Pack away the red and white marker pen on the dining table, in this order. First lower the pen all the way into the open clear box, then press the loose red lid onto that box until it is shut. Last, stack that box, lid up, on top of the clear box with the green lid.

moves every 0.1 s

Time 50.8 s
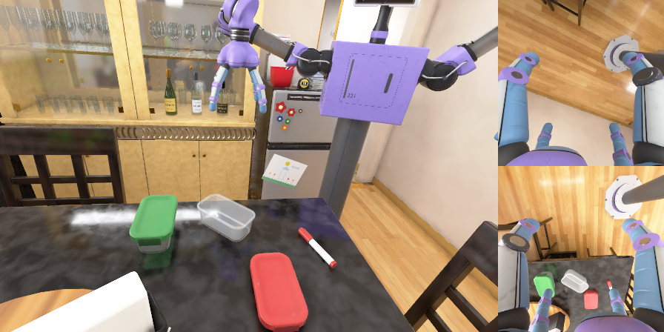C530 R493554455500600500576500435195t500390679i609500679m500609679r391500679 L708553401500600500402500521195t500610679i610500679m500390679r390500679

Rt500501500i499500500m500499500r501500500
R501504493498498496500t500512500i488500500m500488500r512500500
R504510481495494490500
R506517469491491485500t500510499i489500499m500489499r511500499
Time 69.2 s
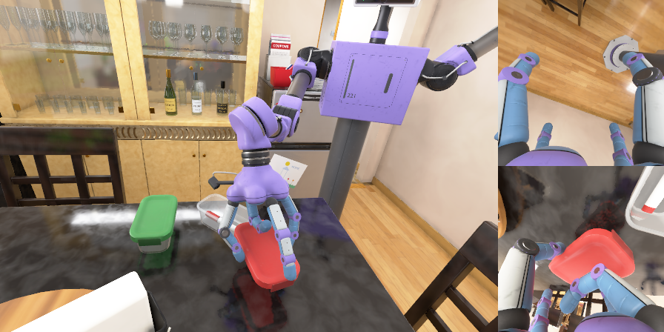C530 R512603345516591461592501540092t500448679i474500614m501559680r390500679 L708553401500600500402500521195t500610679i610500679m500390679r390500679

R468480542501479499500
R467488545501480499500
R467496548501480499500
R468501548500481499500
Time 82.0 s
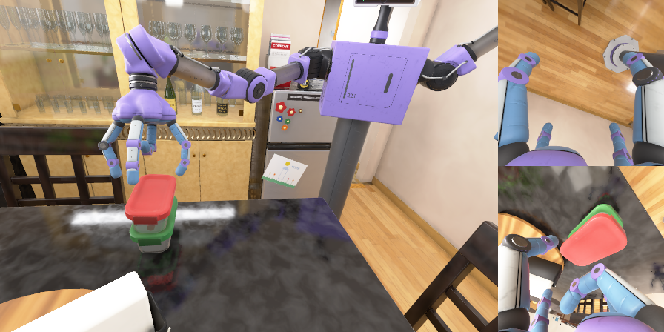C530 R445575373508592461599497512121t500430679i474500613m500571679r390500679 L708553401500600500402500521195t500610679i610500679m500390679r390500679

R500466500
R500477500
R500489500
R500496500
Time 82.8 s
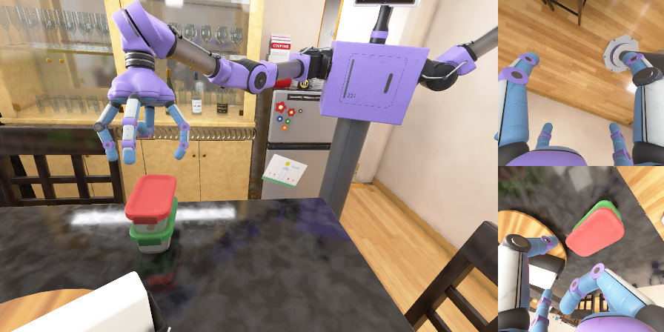C530 R444567374508592462599497513121t500430679i474500613m500571679r390500679 L708553401500600500402500521195t500610679i610500679m500390679r390500679

hold
hold
hold
hold
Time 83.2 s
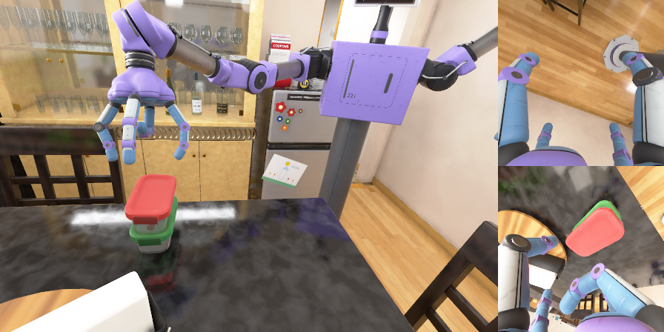C530 R444567373508592462599497513121t500430679i474500613m500571679r390500679 L708553401500600500402500521195t500610679i610500679m500390679r390500679

hold
hold
hold
hold
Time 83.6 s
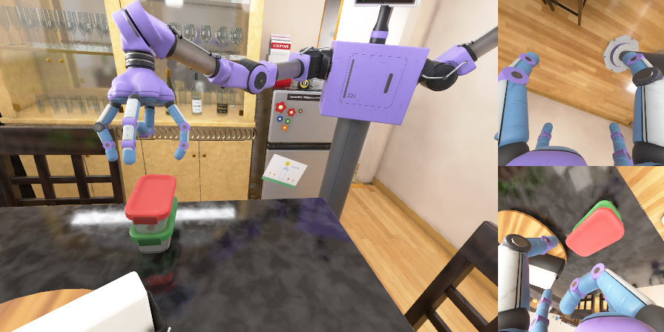C530 R444567373508592462599497513121t500430679i474500613m500571679r390500679 L708553401500600500402500521195t500610679i610500679m500390679r390500679

hold
hold
hold
hold
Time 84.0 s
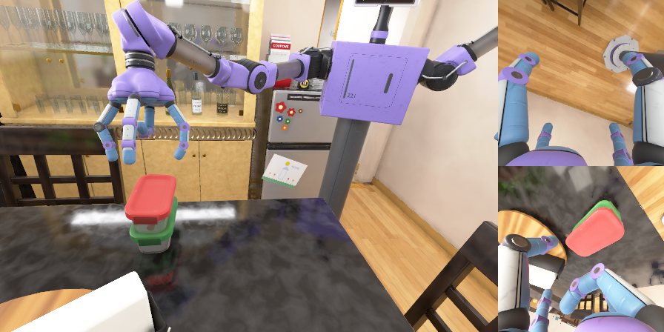C530 R444567373508592462599497513121t500430679i474500613m500571679r390500679 L708553401500600500402500521195t500610679i610500679m500390679r390500679

done
